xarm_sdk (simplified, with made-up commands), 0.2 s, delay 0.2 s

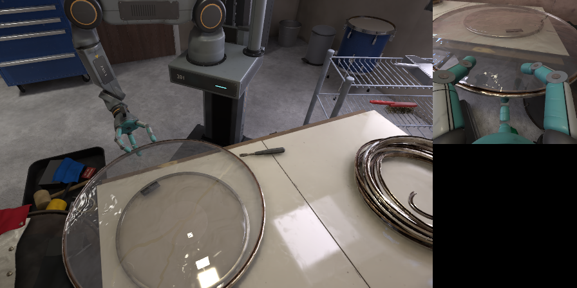R 473 -77 8, 52 78 -35, 64 -63 -45, 79, tips 0 -63 148, 35 20 146, -34 20 145. Camera 933 424 655, -65 -28 -71, -40 91 1
arm.set_servo_cartesian([473.0, -77.2, 7.6, -127.7, -55.3, -1.3])
arm.set_gripper_position(474)
arm.move_thumb(0.0, -63.3, 147.8)
arm.move_index(34.6, 20.0, 145.7)
arm.move_middle(-34.2, 19.6, 145.5)

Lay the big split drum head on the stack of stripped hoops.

arm.set_servo_cartesian([491.6, -39.9, 5.7, -93.3, -60.3, -33.7])
arm.set_gripper_position(415)
arm.move_thumb(0.0, -44.1, 146.5)
arm.move_index(36.5, 21.4, 146.4)
arm.move_middle(-35.5, 21.0, 146.3)
